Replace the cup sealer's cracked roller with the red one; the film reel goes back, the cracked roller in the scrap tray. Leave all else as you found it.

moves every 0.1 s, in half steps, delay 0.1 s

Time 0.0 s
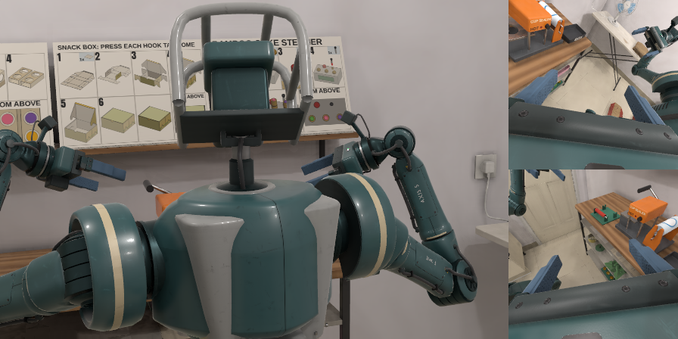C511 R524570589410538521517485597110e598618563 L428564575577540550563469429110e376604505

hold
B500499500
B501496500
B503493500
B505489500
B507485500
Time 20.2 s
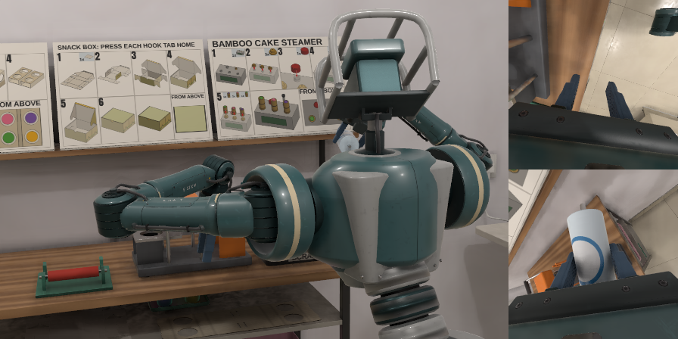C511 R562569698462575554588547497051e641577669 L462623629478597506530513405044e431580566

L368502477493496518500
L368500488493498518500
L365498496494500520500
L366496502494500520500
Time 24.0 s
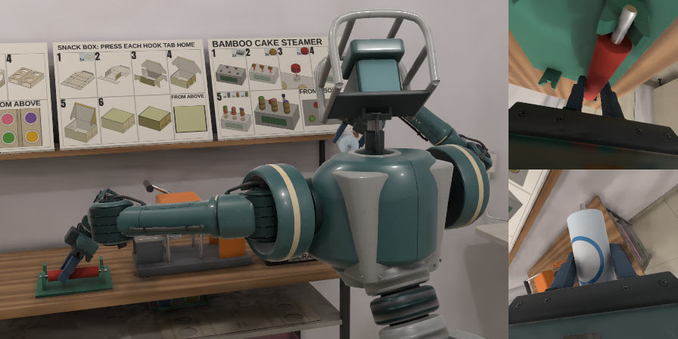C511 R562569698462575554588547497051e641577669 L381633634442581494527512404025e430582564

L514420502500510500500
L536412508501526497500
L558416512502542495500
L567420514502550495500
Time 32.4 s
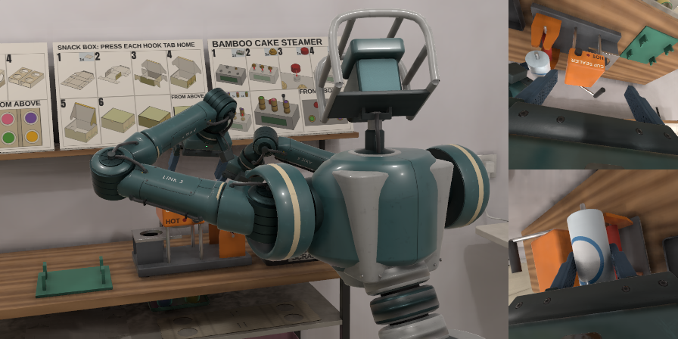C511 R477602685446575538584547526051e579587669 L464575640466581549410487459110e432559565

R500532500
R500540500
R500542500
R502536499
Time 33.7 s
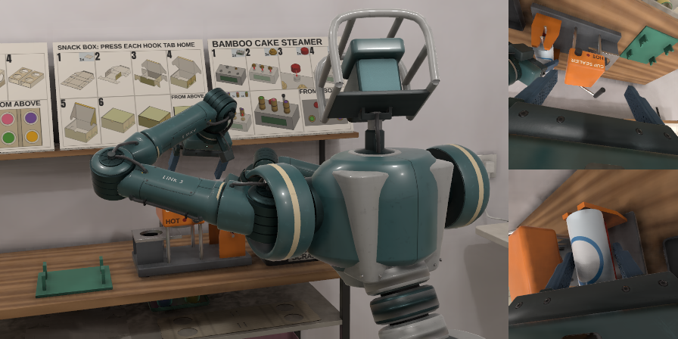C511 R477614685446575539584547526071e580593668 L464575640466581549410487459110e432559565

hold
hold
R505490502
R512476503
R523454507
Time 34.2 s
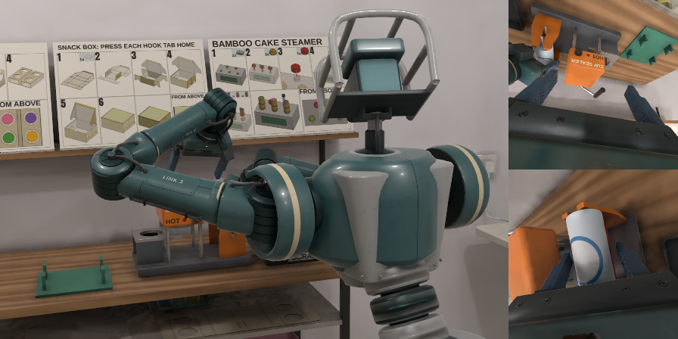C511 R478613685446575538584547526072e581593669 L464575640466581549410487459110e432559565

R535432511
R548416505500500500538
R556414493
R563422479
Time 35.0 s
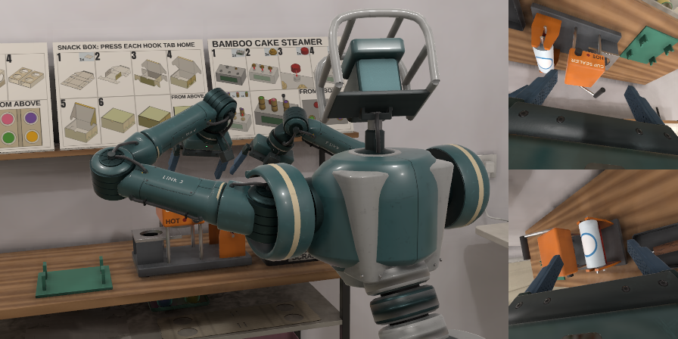C511 R499586680446575539584547526110e594582674 L464575640466581549410487459110e432559565

R511492491
hold
hold
hold
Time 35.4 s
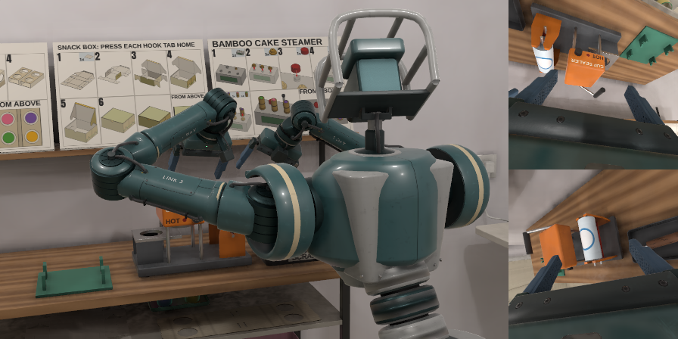C511 R502584678446575539584547526110e595581674 L464575640466581549410487459110e432559565

hold
hold
hold
hold
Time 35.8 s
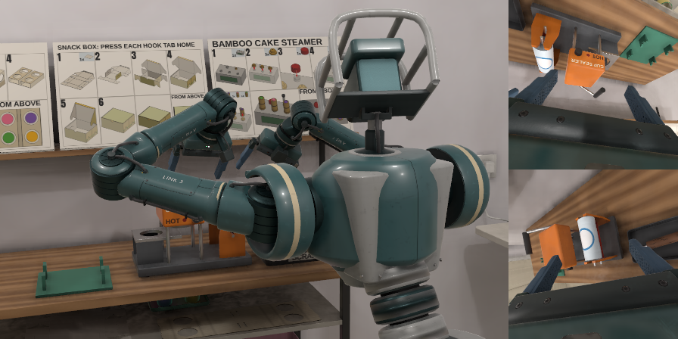C511 R502584678446575539584547526110e595581674 L464575640466581549410487459110e432559565

hold
hold
hold
hold
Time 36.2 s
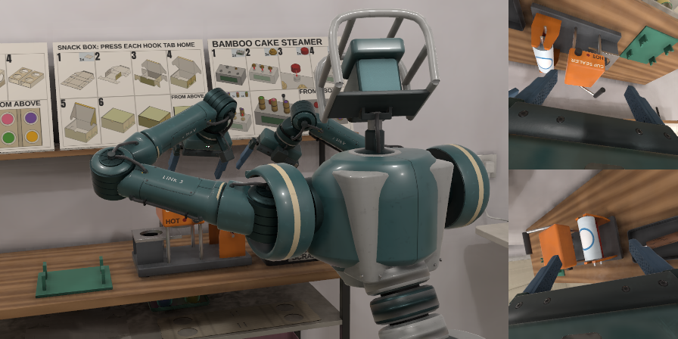C511 R502584678446575539584547526110e595581674 L464575640466581549410487459110e432559565

done
